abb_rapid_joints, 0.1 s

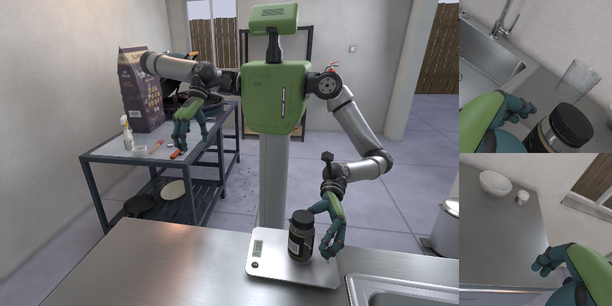R joints 115 38 -102 113 70 -80 95, 547 -105 1152, 6 11 -99, 97 -26 3, 74, tips 15 2 125, 24 91 125, 6 92 125, -10 40 66, -21 39 60. L joints 15 40 -20 109 3 -43 117, 639 263 997, 71 -59 -38, -64 -77 0, 96, tips 15 9 124, 21 -101 126, 4 -103 126, -12 -103 122, -28 -101 104. Camera 1144 307 1448, -81 -40 -43, -42 91 -5
T_ROB_R: MoveAbsJ [114.6,37.5,-101.8,113.0,70.0,-79.9,94.8], vmax, fine, tool0;
T_ROB_R: g_MoveTo 74.4;
T_ROB_R: Set_thumb [15.1,1.9,124.6];
T_ROB_R: Set_index [23.6,91.0,125.2];
T_ROB_R: Set_middle [6.5,91.5,125.3];
T_ROB_R: Set_ring [-9.8,40.3,65.8];
T_ROB_R: Set_little [-21.1,38.8,60.0];
T_ROB_L: MoveAbsJ [15.1,39.8,-20.3,108.8,3.3,-42.6,117.3], vmax, fine, tool0;
T_ROB_L: g_MoveTo 96.0;
T_ROB_L: Set_thumb [15.1,9.2,123.9];
T_ROB_L: Set_index [21.4,-101.4,125.7];
T_ROB_L: Set_middle [4.3,-103.1,125.7];
T_ROB_L: Set_ring [-12.3,-103.3,121.8];
T_ROB_L: Set_little [-27.9,-101.1,104.1];

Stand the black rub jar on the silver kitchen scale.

T_ROB_R: Set_thumb [14.8,1.1,124.4];
T_ROB_R: Set_index [23.6,91.2,125.2];
T_ROB_R: Set_middle [6.6,91.1,125.4];
T_ROB_R: Set_ring [-10.0,40.4,65.5];
T_ROB_R: Set_little [-20.8,38.7,59.9];
T_ROB_L: MoveAbsJ [10.8,43.7,-17.0,112.7,5.3,-42.1,118.1], vmax, fine, tool0;
T_ROB_L: Set_thumb [15.2,9.1,123.9];
T_ROB_L: Set_index [21.4,-103.3,125.5];
T_ROB_L: Set_middle [4.3,-102.6,125.7];
T_ROB_L: Set_ring [-12.2,-103.3,121.8];
T_ROB_L: Set_little [-27.9,-102.2,103.9];
